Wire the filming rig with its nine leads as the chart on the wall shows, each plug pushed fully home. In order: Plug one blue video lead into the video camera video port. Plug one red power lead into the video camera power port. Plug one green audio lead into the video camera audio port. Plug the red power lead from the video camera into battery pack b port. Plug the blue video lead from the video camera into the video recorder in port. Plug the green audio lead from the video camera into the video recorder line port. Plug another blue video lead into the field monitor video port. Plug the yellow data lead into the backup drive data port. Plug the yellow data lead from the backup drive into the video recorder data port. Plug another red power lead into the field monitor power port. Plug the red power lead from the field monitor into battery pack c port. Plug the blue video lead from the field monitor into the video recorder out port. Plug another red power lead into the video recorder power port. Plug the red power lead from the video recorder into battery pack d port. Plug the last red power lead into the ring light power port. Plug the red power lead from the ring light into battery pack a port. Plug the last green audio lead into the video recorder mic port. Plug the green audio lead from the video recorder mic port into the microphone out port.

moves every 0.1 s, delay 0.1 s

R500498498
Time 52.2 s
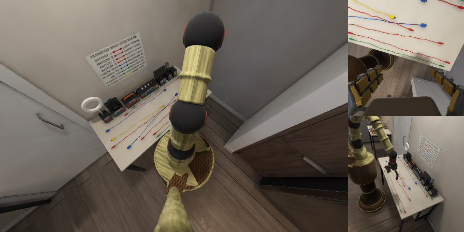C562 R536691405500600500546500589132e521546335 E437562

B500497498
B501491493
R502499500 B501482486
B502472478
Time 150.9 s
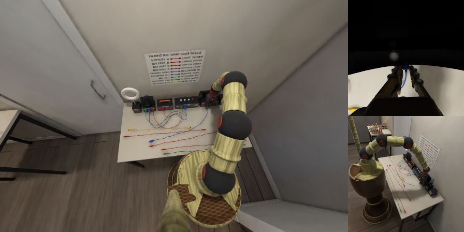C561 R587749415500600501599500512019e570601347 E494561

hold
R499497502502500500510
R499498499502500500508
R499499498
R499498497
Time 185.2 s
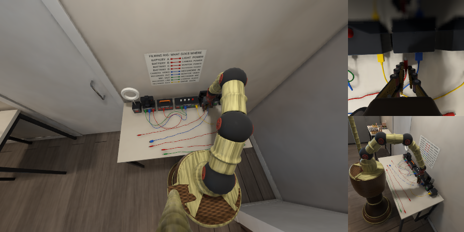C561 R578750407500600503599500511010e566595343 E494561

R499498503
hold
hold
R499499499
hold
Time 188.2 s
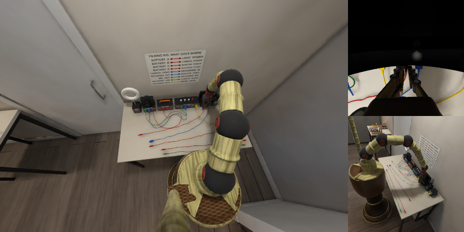C561 R577750414500600501599500513010e565599348 E494561

R499497502502500500510
R499498499502500500509
R500499498
hold
R499498497
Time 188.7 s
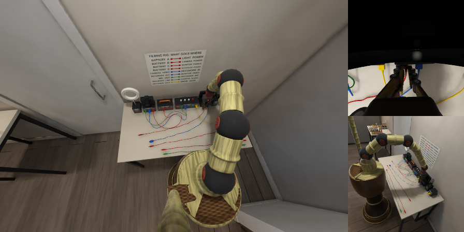C561 R577750413500600502599500513012e565598347 E494561

hold
hold
hold
R500498499
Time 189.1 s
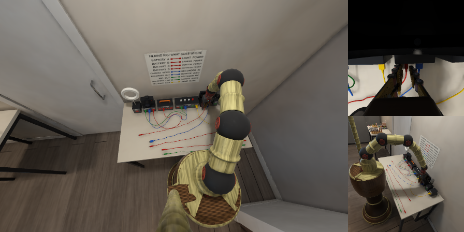C561 R577750412500600503599500513019e565598346 E494561

hold
hold
hold
R499492495
R497486489500499500500
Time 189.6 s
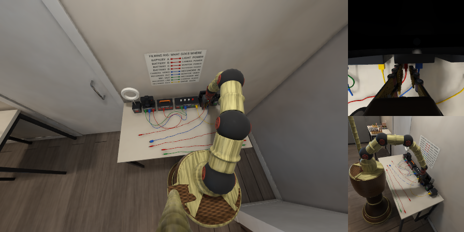C561 R577750412500600503599500513019e565598346 E494561

R484482482500494500500
R467483476500489500500
R452487474500485500500
R444491474500483500500
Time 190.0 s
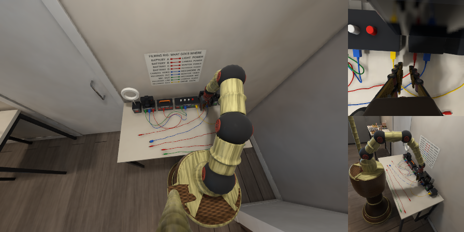C561 R568743405499600503597500523019e561590342 E494561

R441494474499482500500
R441495475499481500500
R441497474499481500500
R441497473500481501500
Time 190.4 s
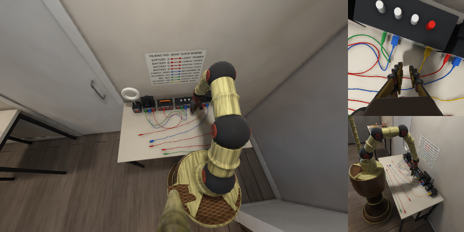C561 R544741394500600503588499548020e548583338 E494561

R441498473500482501500
R442498474499482501500
R442499474499481501500
R442499474499481501500
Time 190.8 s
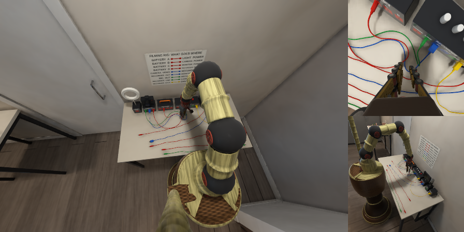C561 R520741384499600502571499570019e532579334 E494561

R442499474500481501500
R442498474500481501500
R442498473499481501500
R442498474499482501500
